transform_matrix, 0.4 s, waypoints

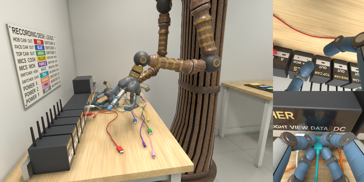R 682 -41 44, 91 0 -41, -28 -73 -62, 15, tips 0 -17 179, 16 -1 178, 0 18 180, -18 1 180. L 503 332 130, 42 0 -91, -78 50 -37, 33, tips 0 26 163, 146 0 158, 0 -26 163, -144 0 160. Base. Camera 535 1170 436, -14 -96 -25, -99 15 -3
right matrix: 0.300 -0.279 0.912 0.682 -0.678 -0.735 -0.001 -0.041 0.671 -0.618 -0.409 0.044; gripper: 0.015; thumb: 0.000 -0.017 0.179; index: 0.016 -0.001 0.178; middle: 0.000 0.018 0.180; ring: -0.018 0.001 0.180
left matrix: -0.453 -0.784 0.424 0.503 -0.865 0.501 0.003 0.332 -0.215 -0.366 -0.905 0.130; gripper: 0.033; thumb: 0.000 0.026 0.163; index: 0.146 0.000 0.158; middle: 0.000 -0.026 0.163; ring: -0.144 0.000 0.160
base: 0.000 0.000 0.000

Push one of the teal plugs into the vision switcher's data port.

right matrix: 0.303 -0.283 0.910 0.686 -0.678 -0.735 -0.003 -0.043 0.670 -0.616 -0.414 0.040; gripper: 0.001; thumb: 0.000 -0.011 0.176; index: 0.011 0.000 0.176; middle: 0.000 0.009 0.175; ring: -0.011 0.000 0.176
left matrix: -0.453 -0.784 0.424 0.503 -0.865 0.501 0.003 0.332 -0.215 -0.366 -0.906 0.130; ring: -0.146 0.000 0.157
